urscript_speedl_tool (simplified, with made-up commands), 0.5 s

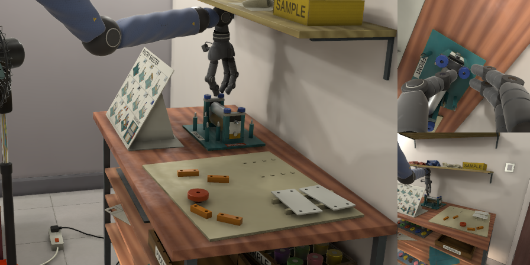R 100 552 2272, 4 100 3, 69 -5 72, 24, tips 0 -24 177, 15 23 178, -15 23 178. Base. Camera 1464, 1 30 95, 100 -4 0

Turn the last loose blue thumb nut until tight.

speedl(in_tool([-0.007, 0.001, 0.000, 0.02, 0.10, -2.05]), a=5)
rq_move(215)
set_thumb([0.000, 0.000, 0.000])
set_index([0.000, 0.000, 0.000])
set_middle([0.000, 0.000, 0.000])
set_base([0.000, 0.000, 0.000])
